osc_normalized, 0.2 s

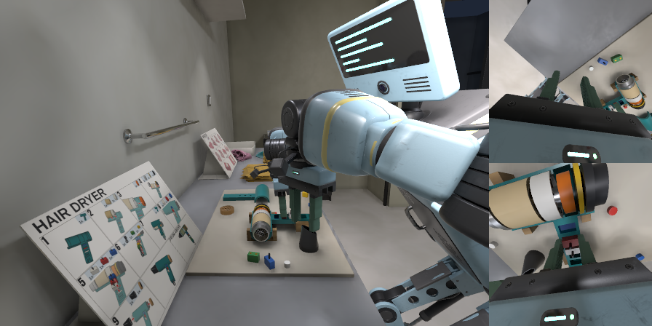R 489 -15 71, -7 3 -100, 13 -99 -3, 29. L 427 270 185, 0 -1 -100, 70 -72 0, 41. Base. Camera 441 748 424, 21 -95 -23, -98 -21 -5

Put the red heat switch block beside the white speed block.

[0.000, 0.001, -0.007, -0.019, -0.041, 0.000, 0.55, 0.000, 0.000, 0.000, 0.000, 0.000, 0.000, 0.26, 0.000, 0.000, 0.000]
